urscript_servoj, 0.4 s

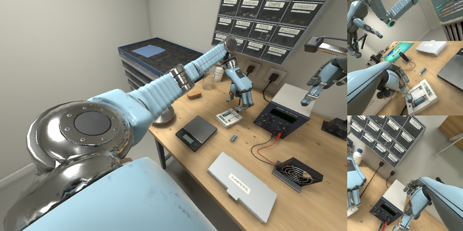R joints 84 40 -46 104 45 -99 66, 599 -17 274, 0 0 -100, 100 0 0, 108, tips 16 23 126, 25 155 127, 7 155 127, -11 156 122, -28 156 103. L joints 68 37 -20 43 90 -103 -86, 591 163 110, 1 7 -100, 18 98 7, 42, tips 16 -60 127, 25 -119 127, 7 -119 127, -9 -63 72, -21 -61 62. Torso joints 389. Camera 101 57 484, 45 49 -75, 73 -68 0
servoj([1.4680, 0.6931, -0.7989, 1.8123, 0.7768, -1.7338, 1.1452]) # right
rq_move(0) # right
set_thumb([0.016, 0.023, 0.126]) # right
set_index([0.025, 0.155, 0.127]) # right
set_middle([0.007, 0.155, 0.127]) # right
set_ring([-0.011, 0.156, 0.122]) # right
set_little([-0.028, 0.156, 0.103]) # right
servoj([1.1939, 0.6409, -0.3522, 0.7509, 1.5713, -1.8062, -1.4946]) # left
rq_move(155) # left
set_thumb([0.016, -0.060, 0.127]) # left
set_index([0.025, -0.119, 0.127]) # left
set_middle([0.007, -0.119, 0.127]) # left
set_ring([-0.009, -0.063, 0.072]) # left
set_little([-0.021, -0.061, 0.062]) # left
set_torso([0.389])

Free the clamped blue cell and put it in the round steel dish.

servoj([1.4679, 0.6946, -0.7967, 1.8126, 0.7790, -1.7338, 1.1438]) # right
servoj([1.1980, 0.6199, -0.3629, 0.7237, 1.5531, -1.7790, -1.5125]) # left
set_thumb([0.016, -0.059, 0.127]) # left
set_index([0.025, -0.119, 0.128]) # left
set_middle([0.007, -0.119, 0.128]) # left
set_little([-0.020, -0.061, 0.063]) # left
